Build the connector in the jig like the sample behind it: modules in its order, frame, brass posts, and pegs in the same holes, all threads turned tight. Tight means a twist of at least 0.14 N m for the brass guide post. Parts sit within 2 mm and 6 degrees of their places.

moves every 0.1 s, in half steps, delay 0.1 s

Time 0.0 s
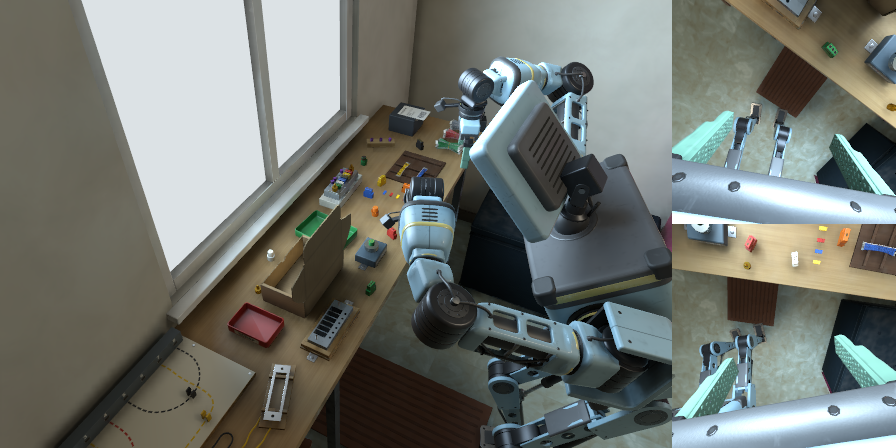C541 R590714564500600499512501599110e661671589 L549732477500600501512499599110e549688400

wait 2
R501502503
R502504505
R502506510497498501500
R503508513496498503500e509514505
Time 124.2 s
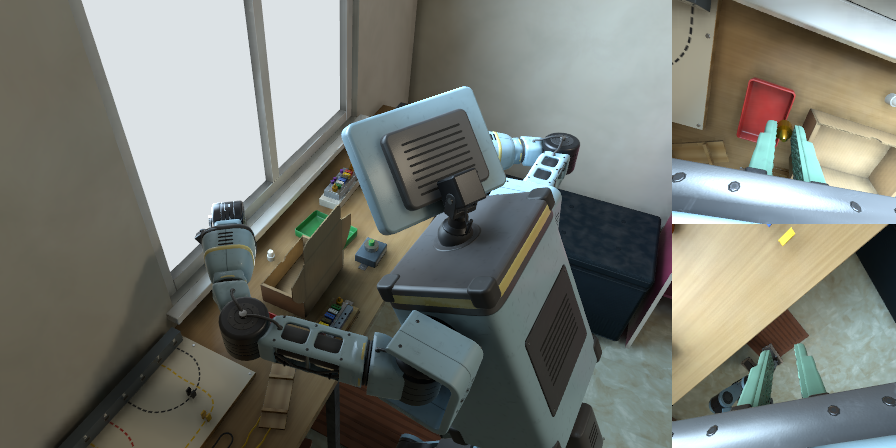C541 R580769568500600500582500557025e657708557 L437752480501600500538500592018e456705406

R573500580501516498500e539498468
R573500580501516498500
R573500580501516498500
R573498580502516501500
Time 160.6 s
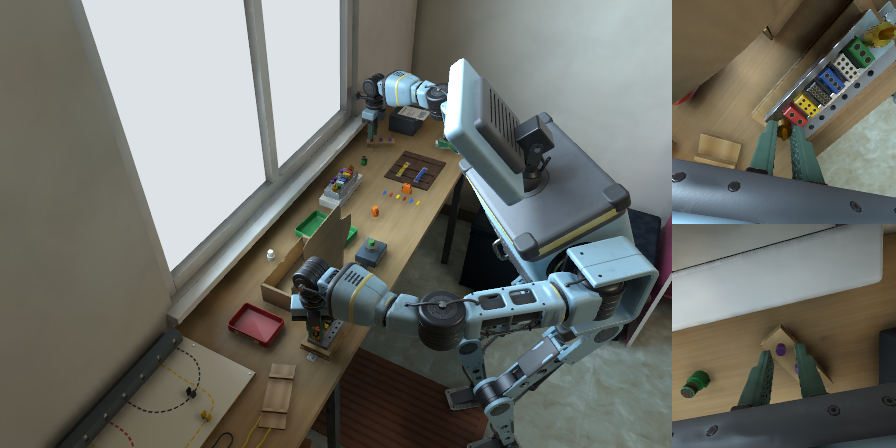C541 R532779692499600500546500589025e585710637 L485775454500600500600500491017e554716419

L500500500500612500500
L498500499502612501500e499496497
L497500501502610501500
L497500501502610501500
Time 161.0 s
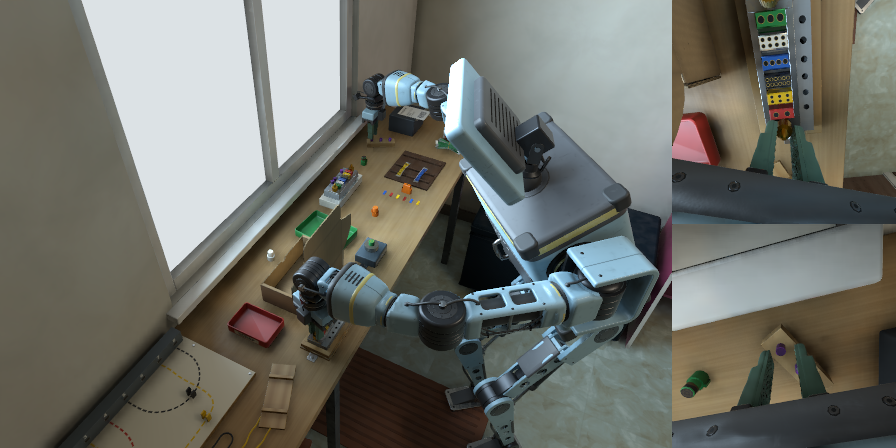C541 R532779692499600500546500589025e585710637 L485775454500600500560500420017e554715419

L497500501502612501500
L499500502502606501500
L499500502502566501500e496496500
hold
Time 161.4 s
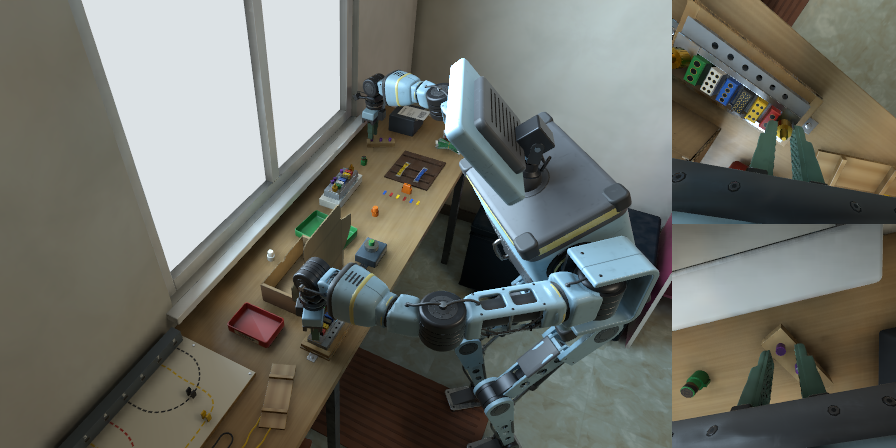C541 R532779692499600500546500589025e585710637 L485775454499600500483500401017e554716418

hold
L499500502500500500500
hold
L499500502502498501510
R497502496 L499500502502494501508
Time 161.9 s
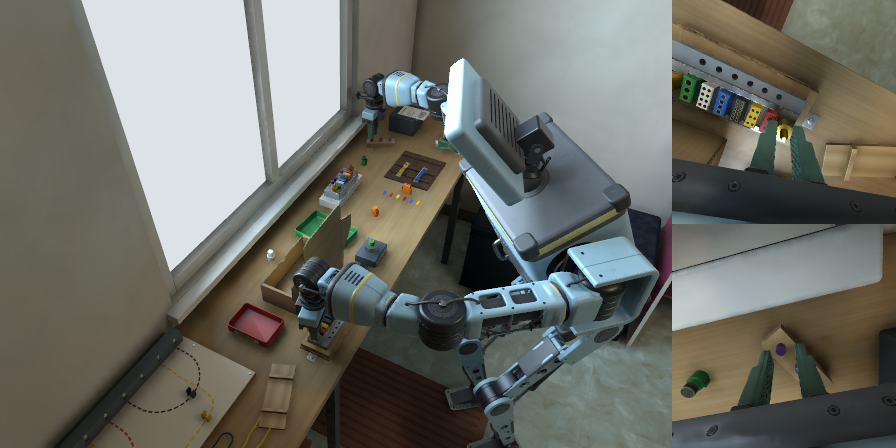C541 R532779692499600500546500589025e585710637 L485775454499600500473499404017e554715418

R496504494 L499502502500482500500
R498510495 L500502500498450499500
R500514500500498500496 L500500500500418500500
R500512500 L500500500500404500500
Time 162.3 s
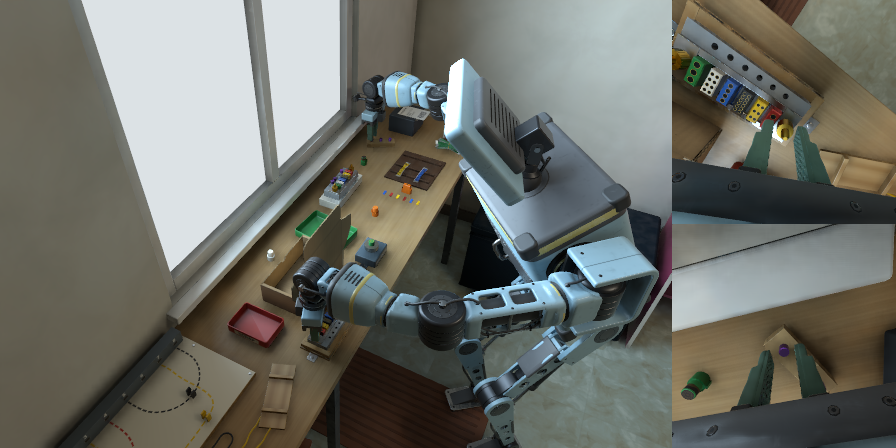C541 R531780691499600500546500589025e585710637 L485775454499600500499500400025e554716419

R498508499 L501500498498402499500e498496504
R500506500 L500500500498402499500
R500504500500500500479 L498498499499400502500
L500502500499400502500
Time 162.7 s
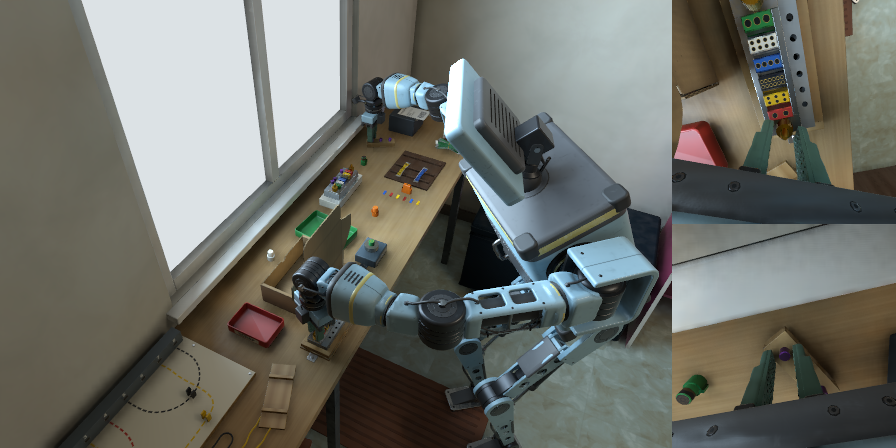C541 R531782691500600500545500589014e585711636 L485775454500600500566500425025e554715419

R500500500 L501500498498402499500e502496501
L500500500498402499500
L499498502500400500500
L502502501500400500500
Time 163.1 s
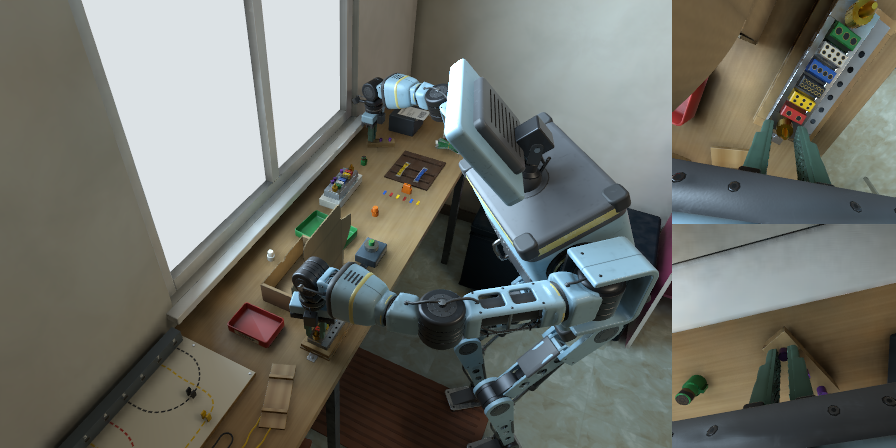C541 R531782691500600500545500589010e585711636 L485775454500600499599500490025e554715419

L501502498498402499500e502498501
L500500500498402499500
L499498502499402502500
L500500500499400502500
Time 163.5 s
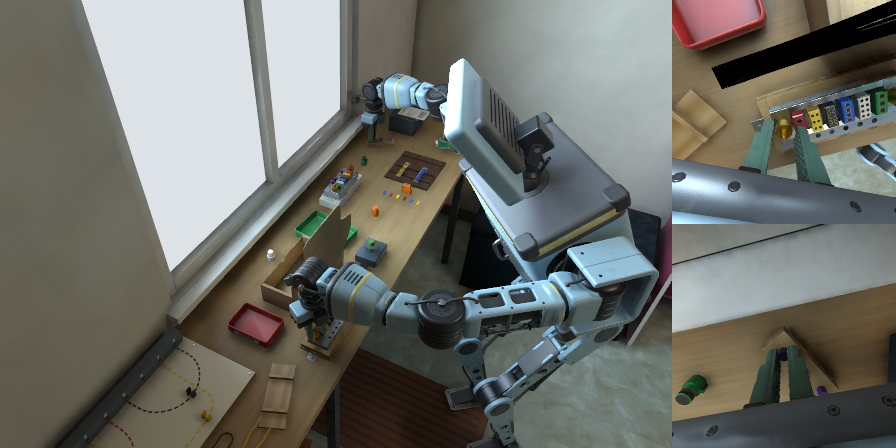C541 R531782691499600500545500589010e585711636 L485775454501600500580500560025e554716420

L501500498500408500500e498498499
L500500500500442500500
hold
hold
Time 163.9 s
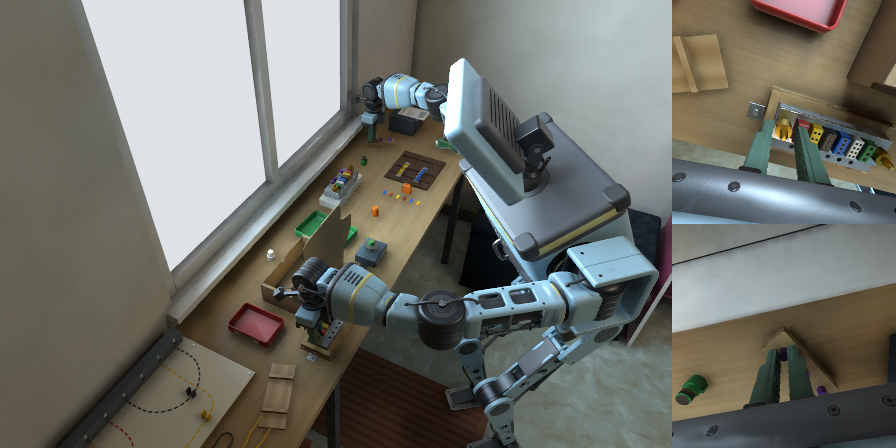C541 R531782691499600500545500589010e584711636 L485775454500600500538500592025e554716419

L500500500500500500475
hold
hold
hold
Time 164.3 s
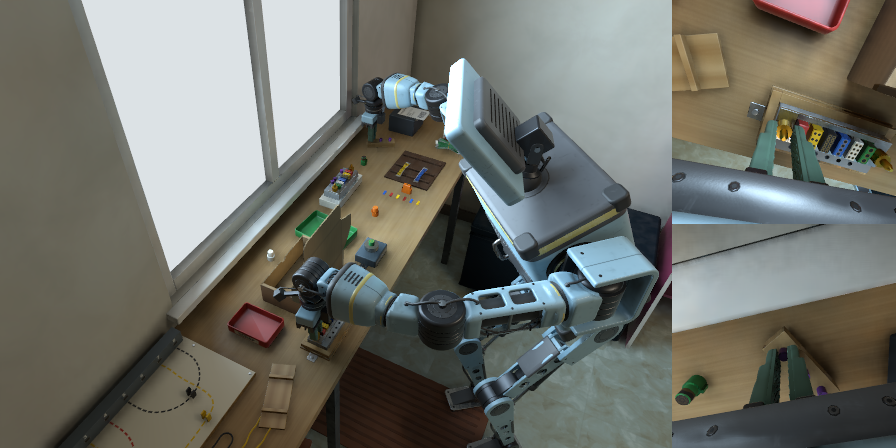C541 R531782691500600500545500589010e584711636 L485775454500600500538500592017e554716419

L500500500501508498500
L500500500501544498500
L500500500500582500500
L500500500502600501500
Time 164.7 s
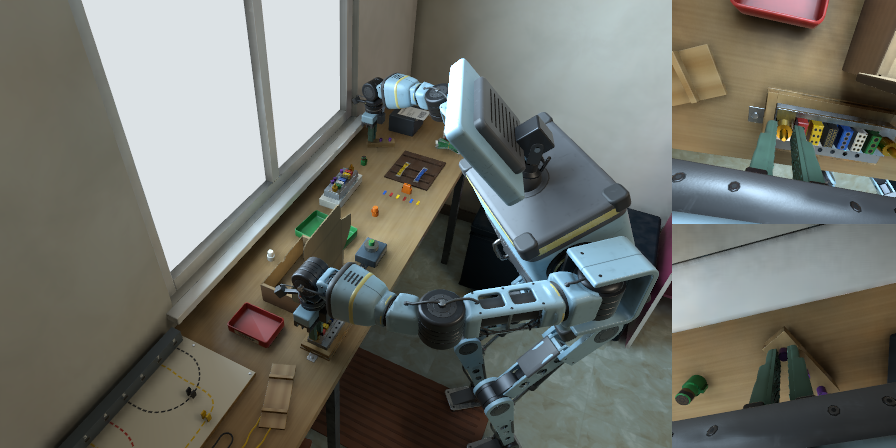C541 R531782691500600500545500589010e584711636 L485775454501600500558500582017e554716420

L500500500502604501500e496496498
L500500500500604500500
L500500500500604500500
L500500500501604498500
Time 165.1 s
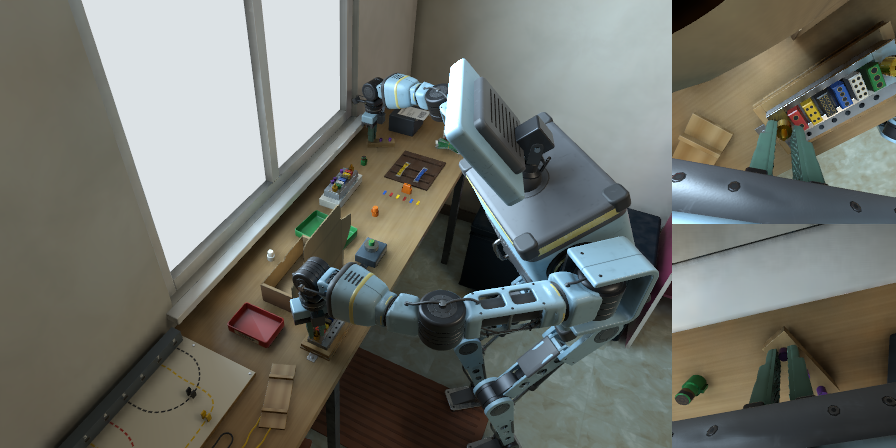C541 R531782691500600500545500589010e585711636 L485775454500600499598500518017e554716419

L498500499501604498500e501496503
L498500499500604500500
L498500499500596500500
L498500499500560500500
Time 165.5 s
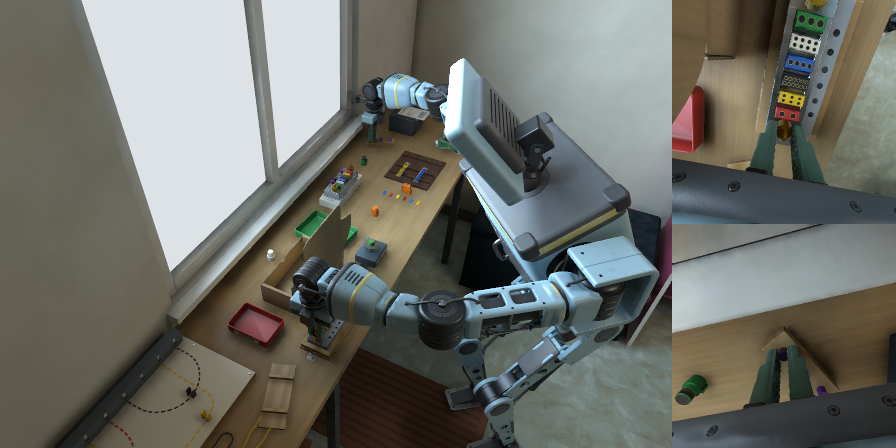C541 R531782691499600500545500589010e585711636 L485775454500600499583500444017e554716419

L498500499500522500500
hold
hold
L498500499500546500500
